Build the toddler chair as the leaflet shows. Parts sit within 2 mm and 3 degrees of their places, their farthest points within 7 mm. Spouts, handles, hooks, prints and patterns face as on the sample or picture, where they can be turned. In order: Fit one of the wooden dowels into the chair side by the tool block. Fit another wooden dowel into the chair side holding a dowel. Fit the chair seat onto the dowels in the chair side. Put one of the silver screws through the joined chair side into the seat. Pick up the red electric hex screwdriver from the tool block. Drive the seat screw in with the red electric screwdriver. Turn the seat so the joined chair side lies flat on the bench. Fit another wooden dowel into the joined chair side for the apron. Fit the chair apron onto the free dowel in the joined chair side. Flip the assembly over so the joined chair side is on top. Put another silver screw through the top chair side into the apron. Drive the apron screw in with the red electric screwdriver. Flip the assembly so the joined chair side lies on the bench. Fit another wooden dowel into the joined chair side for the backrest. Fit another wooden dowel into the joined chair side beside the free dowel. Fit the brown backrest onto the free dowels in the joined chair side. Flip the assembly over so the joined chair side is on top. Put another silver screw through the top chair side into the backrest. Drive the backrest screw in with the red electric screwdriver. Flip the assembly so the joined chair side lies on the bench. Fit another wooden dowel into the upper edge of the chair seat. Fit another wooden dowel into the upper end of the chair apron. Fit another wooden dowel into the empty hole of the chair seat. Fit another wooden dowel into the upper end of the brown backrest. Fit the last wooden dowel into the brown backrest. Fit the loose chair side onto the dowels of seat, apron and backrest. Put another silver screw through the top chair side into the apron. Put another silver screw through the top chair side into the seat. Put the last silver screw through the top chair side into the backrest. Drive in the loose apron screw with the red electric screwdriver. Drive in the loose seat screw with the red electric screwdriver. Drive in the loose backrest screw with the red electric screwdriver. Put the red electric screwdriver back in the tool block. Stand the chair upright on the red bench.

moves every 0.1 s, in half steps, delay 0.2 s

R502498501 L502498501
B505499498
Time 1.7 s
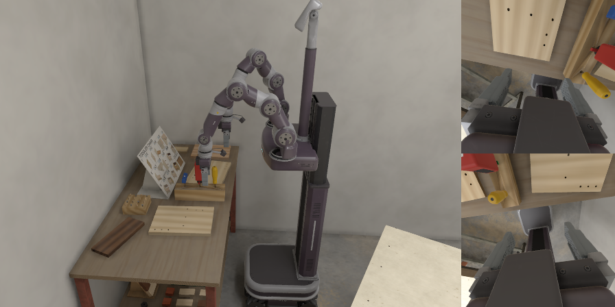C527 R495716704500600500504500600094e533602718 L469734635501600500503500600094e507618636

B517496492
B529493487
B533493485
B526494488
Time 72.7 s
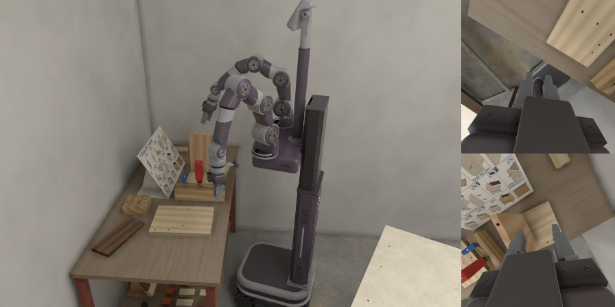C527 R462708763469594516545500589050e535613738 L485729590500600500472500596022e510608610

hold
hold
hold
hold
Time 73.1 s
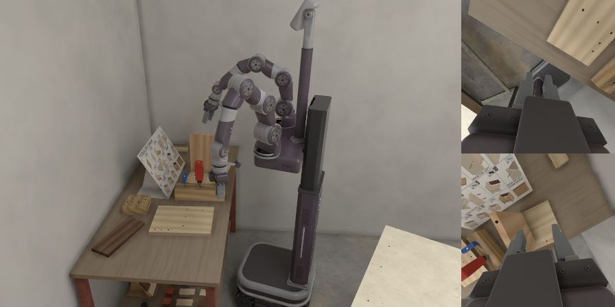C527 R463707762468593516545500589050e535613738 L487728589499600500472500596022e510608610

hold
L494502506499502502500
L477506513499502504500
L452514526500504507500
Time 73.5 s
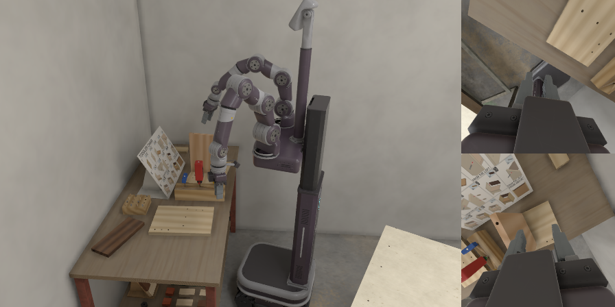C527 R463708762468593516545500589050e535613738 L486729590499600500472500596022e510608610

L432522534498506511500
L415528542498508513500
L405530550499508516500
L401530552499510516500
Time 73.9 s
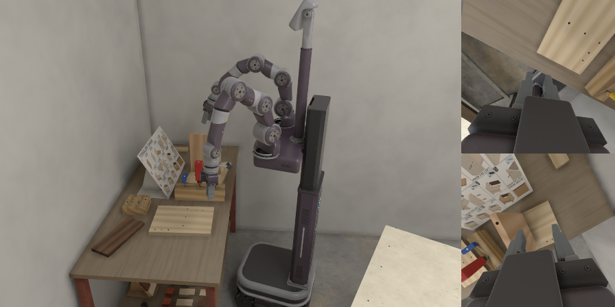C527 R462708762468593516545500589050e535613738 L474733596494600499476499597022e503611612

L399530551499510516500
L399530551498510518500
L398528552498510518500
L396528551498510518500
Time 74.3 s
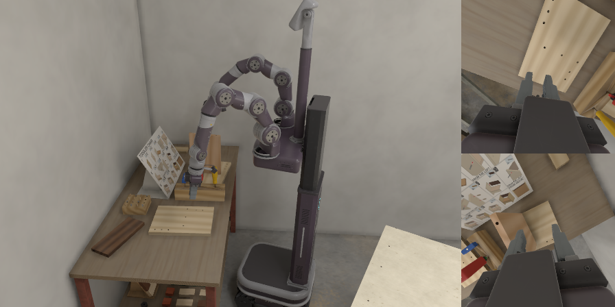C527 R462708762468593516545500589050e535613738 L451741607483599499483498598022e491619617

L396528551499508519500
L395528553501508517500
L397528554499510516500
L395528553498510518500
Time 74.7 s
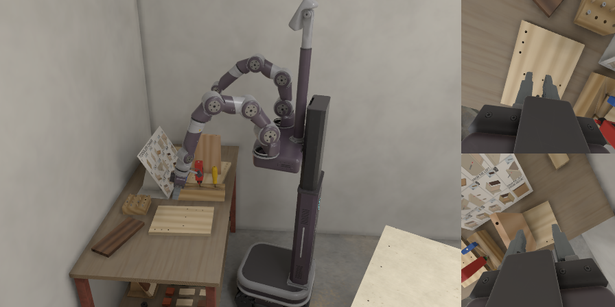C527 R462708762468593516545500589050e535613738 L429748618471596499490498599022e481630624

L395526553498510518500
L395526553498510518500
L397528554499510519500
L406524551499510516500
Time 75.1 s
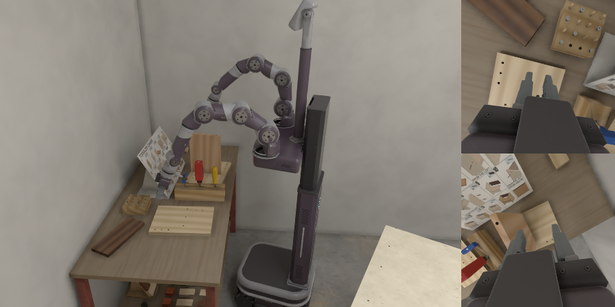C527 R462708762468593516545500589050e535613738 L407755629461592500497499600022e471643631

L420520545500508514500
L443514532499504512500
L465506520500504507500
L483500511
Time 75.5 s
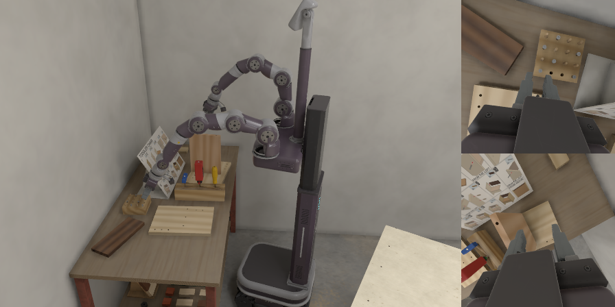C527 R462708762468593516545500589050e535613738 L388761638452588502503500600022e464658637

L496498502501500503500
hold
hold
hold
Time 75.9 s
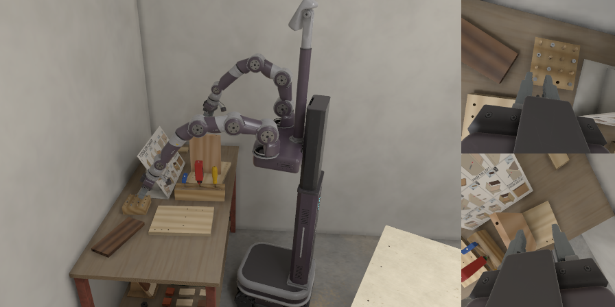C527 R463708762468593516545500589050e535613738 L384762640450587502505500600022e463663639

hold
L503496502
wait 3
L503504499
L501512498
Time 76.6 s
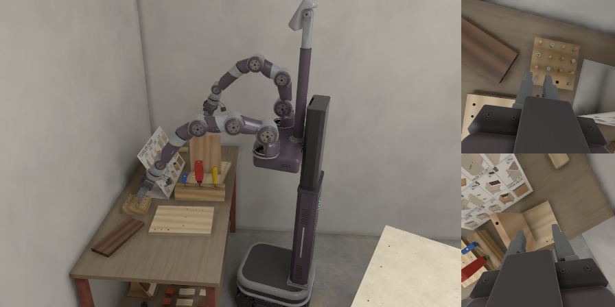C527 R462708762468593516545500589050e535613738 L384762640450587502505500600022e463663639

L498522499
L497528498
L498534496
L498534496499498502500
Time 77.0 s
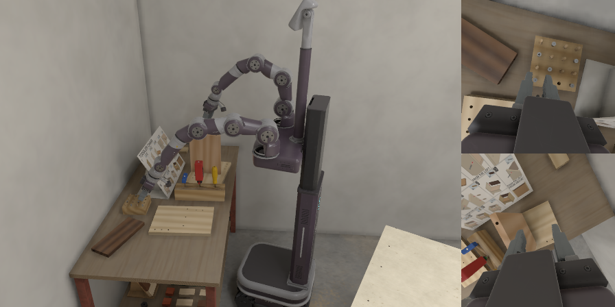C527 R462708762468593516545500589050e535613738 L384765640450587502505500600022e463666639

L500528500
L502520501
L503512499
L503506499
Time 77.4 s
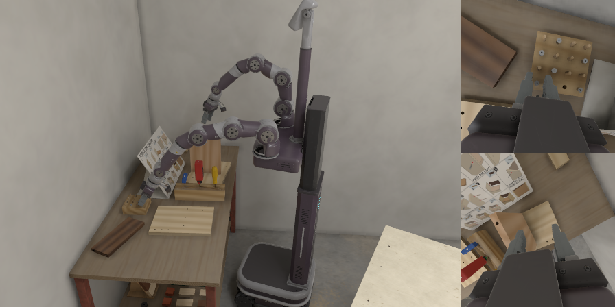C527 R462708762468593516545500589050e535613738 L383773640450587501504500600022e463674639

hold
hold
L502498501
hold
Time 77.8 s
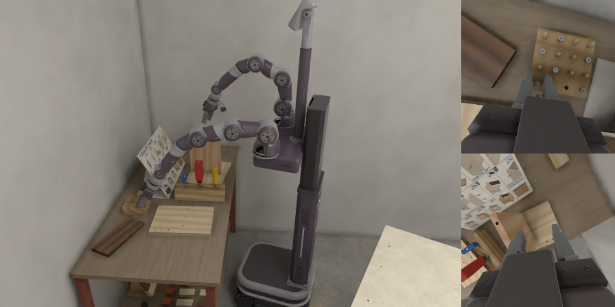C527 R462708762468593516545500589050e535613738 L383775640450586501504500600022e463677639

L503498499500500500478
hold
hold
hold
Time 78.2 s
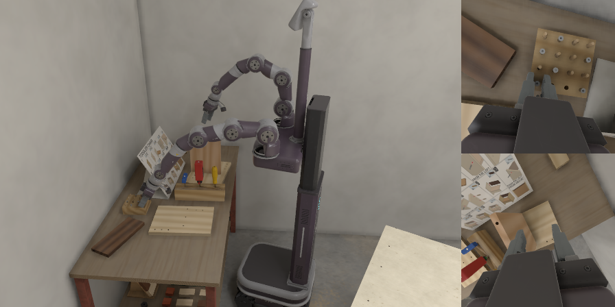C527 R462708762468593516545500589050e535613738 L383775640450586501504500600009e463677639

hold
L502496501
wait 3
L503490499
L503482499
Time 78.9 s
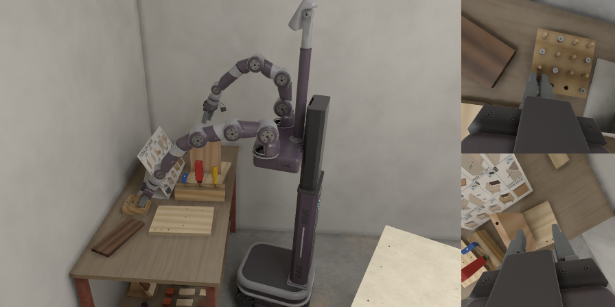C527 R462708762468593516545500589050e535613738 L383775640450586501504500600008e463677639

L503470499
L503456499
L503438499
L503424499
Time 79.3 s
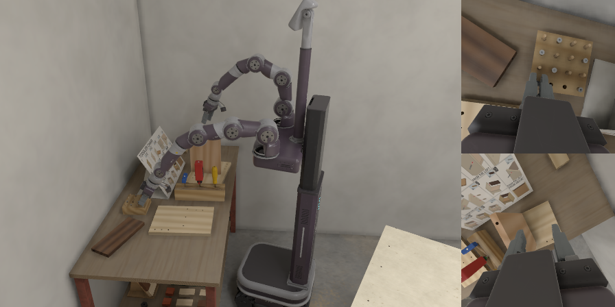C527 R462708762468593516545500589050e535613738 L383772640450586501504500600008e463673639

L504418501
L503420502
L502436501
L500458500
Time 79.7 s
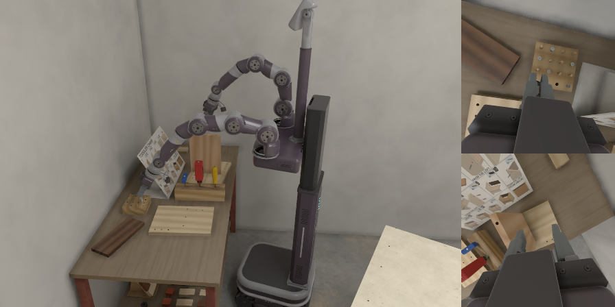C527 R462708762468593516545500589050e535613738 L383757639449586501504500600008e464659639

L500478500
hold
hold
hold
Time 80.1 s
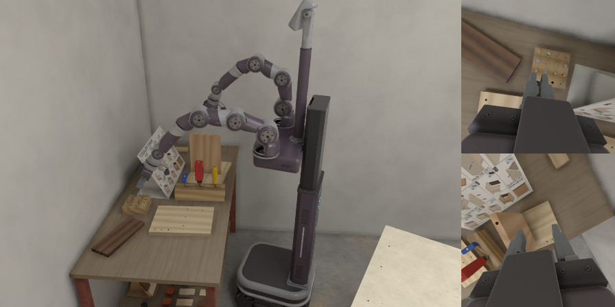C527 R463708762468593516545500589050e535613738 L383747640450586501504500600008e465651639

B500503502
B500513508
B500526517
B500538525
